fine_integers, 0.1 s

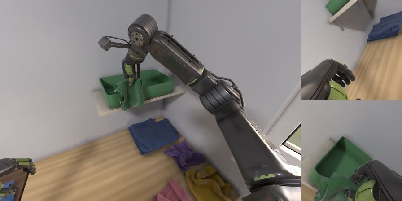R 575 -85 1262, 5 1 -100, 98 17 5, 5, tips 17 39 123, 21 60 126, 5 59 126, -12 53 122, -28 54 109. L 434 335 1012, 16 -11 -98, -82 53 -20, 40, tips 15 -19 125, 21 -74 126, 4 -74 125, -13 -74 122, -28 -76 109. Base. Head -18 32. Camera 109 -26 1463, 81 -26 -53, -31 -95 0
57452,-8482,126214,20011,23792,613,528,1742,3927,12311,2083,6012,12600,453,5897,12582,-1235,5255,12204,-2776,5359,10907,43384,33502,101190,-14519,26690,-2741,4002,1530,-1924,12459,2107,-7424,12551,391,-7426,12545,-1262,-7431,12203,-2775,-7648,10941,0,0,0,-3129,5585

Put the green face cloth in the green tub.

59312,-8176,126109,20066,23855,541,0,1842,6527,11111,2031,4126,11897,437,5012,12114,-1215,5219,12151,-2769,5355,10908,43387,33491,101199,-14519,26690,-2747,3999,1542,-1915,12460,2103,-7428,12549,395,-7386,12540,-1259,-7435,12200,-2760,-7605,10926,10,-5,-1,-3123,5592
